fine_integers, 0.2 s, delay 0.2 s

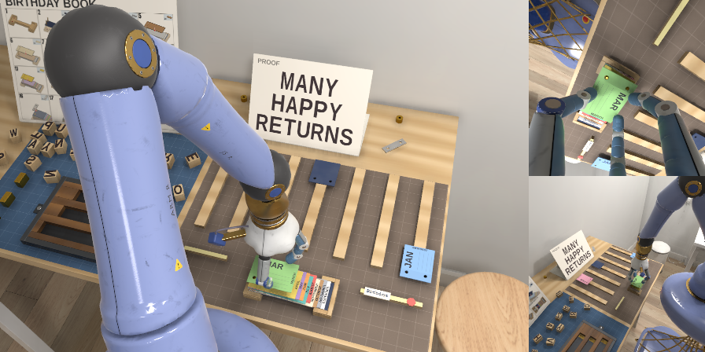R 371 4 66, 0 0 -100, 100 -1 0, 47, tips 0 -41 147, 22 15 149, -22 16 149. Base. Camera -57 -171 896, 58 24 -78, 30 -95 -7
37148,412,6630,22274,22112,7,4706,0,-4084,14737,2178,1518,14860,-2230,1560,14853,0,0,0

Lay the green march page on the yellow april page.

37222,225,6402,22286,22109,-2,3198,0,-2520,14361,1721,485,14565,-1900,890,14653,-10,2,0
